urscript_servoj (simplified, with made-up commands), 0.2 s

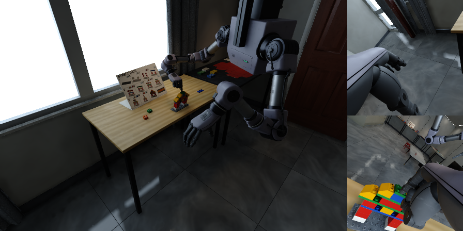R joints -3 52 103 102 -102 -92, 316 -378 160, -8 19 -98, -35 92 21, 0, tips 22 44 80, 22 70 129, 5 44 75, -11 40 66, -27 37 60. L joints 8 26 131 23 -99 17, 461 337 287, 0 0 -100, -100 0 0, 96, tips 15 12 123, 26 -105 124, 5 -106 125, -16 -106 122, -40 -102 103. Torso joints 533. Base. Camera 725 876 789, -23 -80 -55, -96 29 -1
right: servoj([-0.0468, 0.9153, 1.7992, 1.7800, -1.7758, -1.6112])
right: rq_move(255)
right: set_thumb([0.022, 0.044, 0.080])
right: set_index([0.022, 0.070, 0.129])
right: set_middle([0.005, 0.044, 0.075])
right: set_ring([-0.011, 0.040, 0.066])
right: set_little([-0.027, 0.037, 0.060])
left: servoj([0.1431, 0.4582, 2.2896, 0.4035, -1.7257, 0.2994])
left: rq_move(0)
left: set_thumb([0.015, 0.012, 0.123])
left: set_index([0.026, -0.105, 0.124])
left: set_middle([0.005, -0.106, 0.125])
left: set_ring([-0.016, -0.106, 0.122])
left: set_little([-0.040, -0.102, 0.103])
set_torso([0.533])
set_base([0.000, 0.000, 0.0000])

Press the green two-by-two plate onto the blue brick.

right: servoj([-0.0550, 0.8946, 1.7895, 1.7551, -1.7691, -1.6302])
right: rq_move(250)
right: set_thumb([0.022, 0.044, 0.081])
right: set_index([0.024, 0.080, 0.129])
right: set_middle([0.005, 0.043, 0.075])
left: servoj([0.1490, 0.4566, 2.2900, 0.4040, -1.7313, 0.2991])
set_base([0.000, 0.000, 0.0001])
